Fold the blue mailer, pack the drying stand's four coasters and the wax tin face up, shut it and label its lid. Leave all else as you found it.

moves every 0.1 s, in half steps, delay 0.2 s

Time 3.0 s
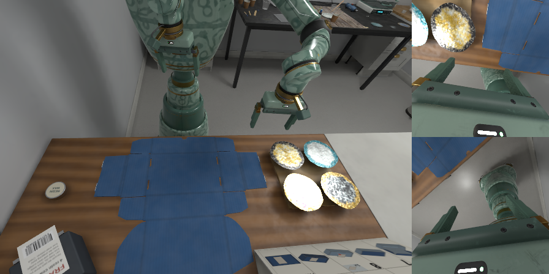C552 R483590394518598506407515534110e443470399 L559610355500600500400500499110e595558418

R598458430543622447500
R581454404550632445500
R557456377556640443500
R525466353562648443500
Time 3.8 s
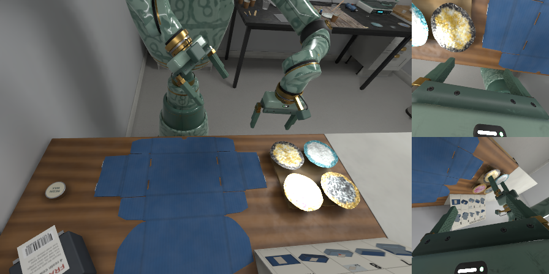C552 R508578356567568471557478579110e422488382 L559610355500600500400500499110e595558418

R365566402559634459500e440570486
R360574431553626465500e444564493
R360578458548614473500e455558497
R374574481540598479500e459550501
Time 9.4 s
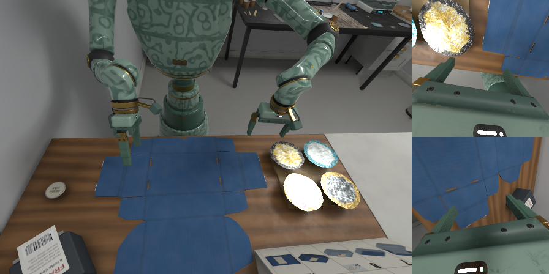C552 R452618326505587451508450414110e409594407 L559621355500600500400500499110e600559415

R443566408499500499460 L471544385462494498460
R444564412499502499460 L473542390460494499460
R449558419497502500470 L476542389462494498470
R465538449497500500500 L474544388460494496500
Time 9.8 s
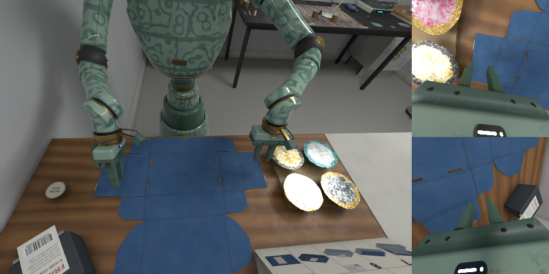C552 R441632307504587451508451413016e406588400 L554630331502597476400500495015e591567408

R485516481 L475542394462496498500
R496514499 L482538436474498499500
R499526501 L493534478
R500530500 L500530497
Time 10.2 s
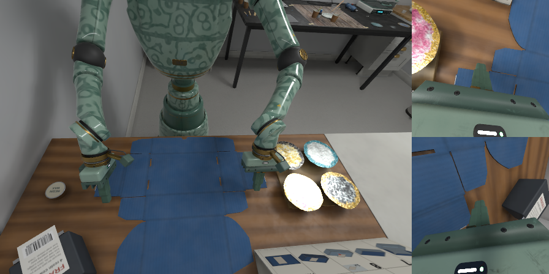C552 R435639298505587450508450414000e409581393 L549639311504589455400500491000e577574401

R501522501 L501524499
R500510500 L499512501
L499510501
hold
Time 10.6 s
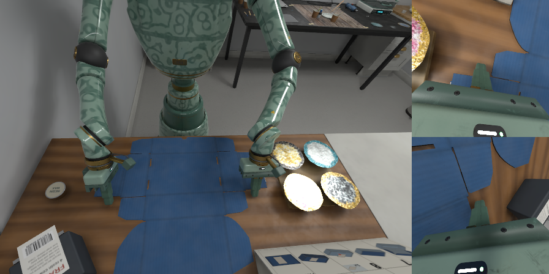C552 R435645298505586450508450414000e410581392 L548644308504587450400500491000e572577400

R500500500
hold
hold
R500502497
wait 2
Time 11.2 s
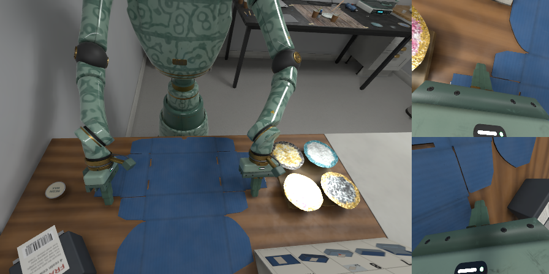C552 R435645298504586450508450414000e411581392 L548644308505586450400500491000e572577400

hold
R501506499
R500510500
R500510500
hold
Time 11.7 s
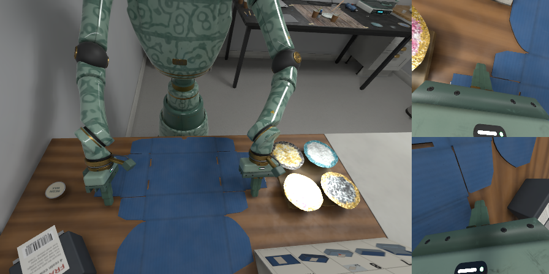C552 R435645298504586450508449414000e411581392 L548644308505586450400500491000e572577400

hold
R499510516 L497508516
R496508537 L495508536
R493510564 L493508564e542506537
R489510587 L490508588
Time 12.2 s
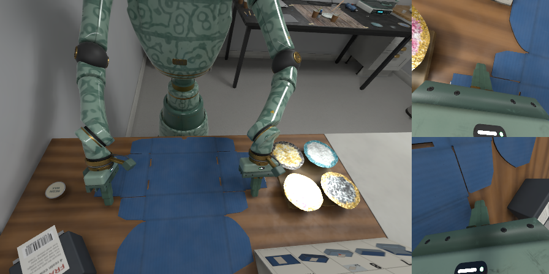C552 R435645298504586449508449415000e410582393 L548644309505586449400500491000e573577401

R479510595 L481508596
R467510591 L468508592
R453510585 L455508589
R445510582 L446508586
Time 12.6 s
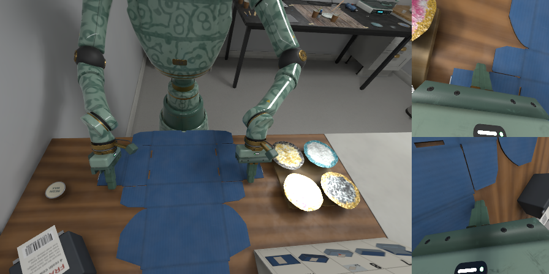C552 R433645310505585448508448415000e400592406 L547644320505585448400500491000e582579410

R451510569 L451508572
R467506548 L464504549
R483486522 L480484525
R492466506 L493464505
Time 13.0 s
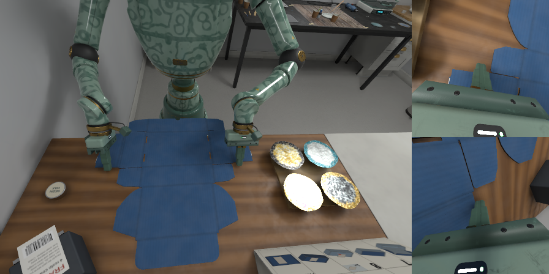C552 R424645328505586449508448415000e387595419 L538644338505586449400500491000e584582417

R498468496 L501466496
R500486497501500501500 L501486499
R500498500 L499498501500500500500
hold
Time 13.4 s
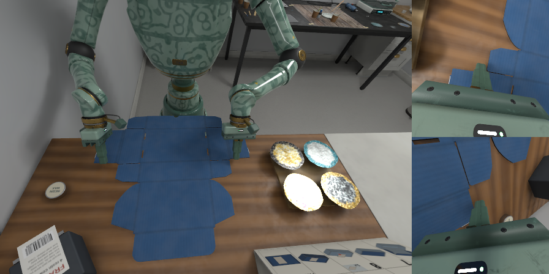C552 R422640330505586450508449414000e384595421 L535639341504587450400500491000e585581417

hold
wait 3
R500500503
hold
hold
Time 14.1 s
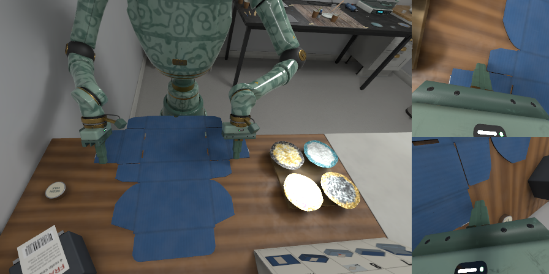C552 R422640330504586450508450414000e384594421 L535639341504587450400500491000e585581417

hold
R533480541488500486540 L460502523e484512497
R565460583474500472540 L419506548e464530498
R573452614470498468540 L399506565e448542501
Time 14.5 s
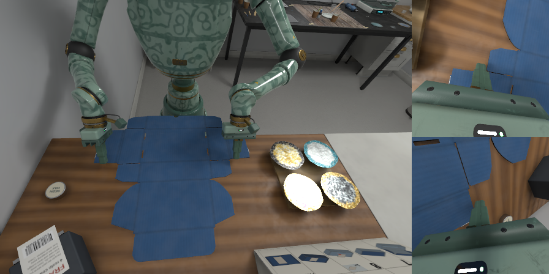C552 R422640331505586449508449414000e384595421 L535639341505587450400500491000e585581417

R566456621470496470540 L399506565e439546505
R560464627470492476540 L400510560e432546506
R550470623472490480527 L408510554e434542508
R531480582482492487500 L441504536
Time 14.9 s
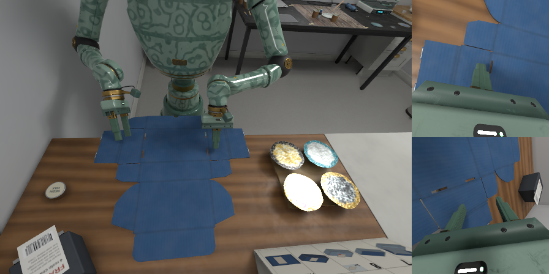C552 R435632351521573435497434425068e379598443 L517640352504587450400500491000e576589418

R513492530 L478500515
hold
hold
hold
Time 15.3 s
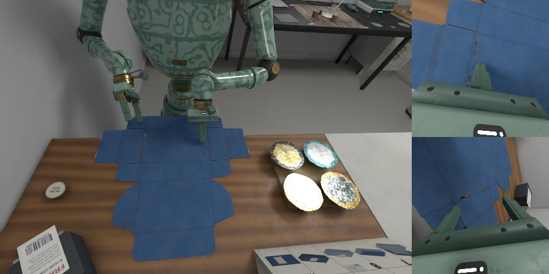C552 R442627368531562428494426434095e376597461 L504641360505586450400500491000e567595419

hold
R499500501
R499500501
hold
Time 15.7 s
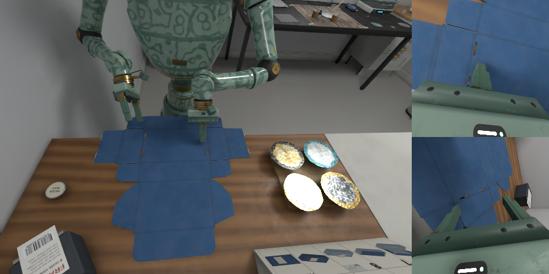C552 R442627368531562428494426434095e376597461 L504641360504587450400500491000e567595419

hold
R520502556488490495500 L501512501
R542508605478478491500 L501524501
R561532617474466493500 L500518503
R568558588477460496500
